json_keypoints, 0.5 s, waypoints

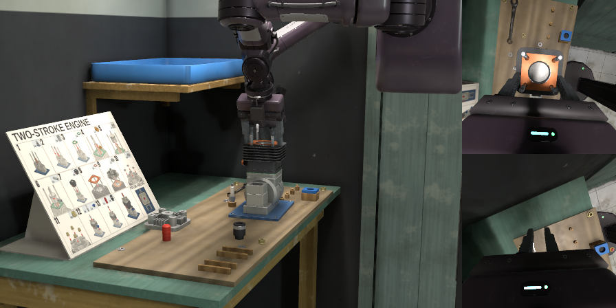R 515 -400 134, -9 -28 -96, -95 31 0, 22. L 442 -92 202, 2 -35 -94, -100 -6 0, 76. Base. Camera -92 1596 475, 34 -92 -17, -94 -35 0
{"right": {"points": [526.6, -366.5, 249.1, 535.2, -406.8, 134.4, 495.3, -393.7, 134.5]}, "left": {"points": [439.0, -49.5, 313.9, 394.0, -94.8, 201.6, 489.5, -89.0, 201.7]}, "base": [0.0, 0.0, 0.000]}

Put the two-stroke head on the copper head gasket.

{"right": {"points": [526.5, -366.5, 249.2, 535.1, -406.6, 134.5, 495.2, -393.6, 134.6]}, "left": {"points": [438.8, -49.9, 314.1, 386.4, -95.7, 201.8, 496.8, -89.0, 202.0]}, "base": [0.2, 0.0, 0.000]}
